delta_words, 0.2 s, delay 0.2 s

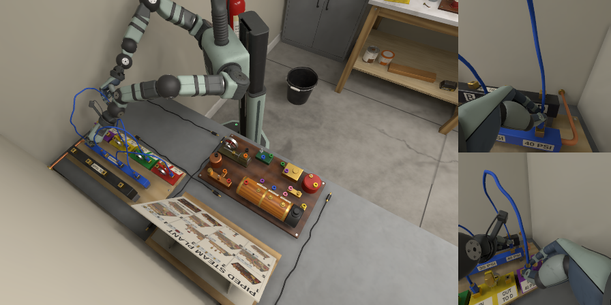R -587 818 777, 13 62 -77, -99 -1 -17, 3, tips 13 29 104, 14 50 105, 6 38 52, -8 37 46. L -673 869 609, -79 61 7, 9 0 100, 0, tips 15 -34 105, 14 -48 106, 5 -37 59, -9 -34 52. Base. Camera 994, -4 86 52, 100 5 0

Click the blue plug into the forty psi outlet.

R left 1 near 1 tipaway 0 close 3t501510497i501490497m500500500r500500500 L right 1 down 18 away 3 tipright 1 open 1t500481492i504520491m500500496r500500497 B500500500
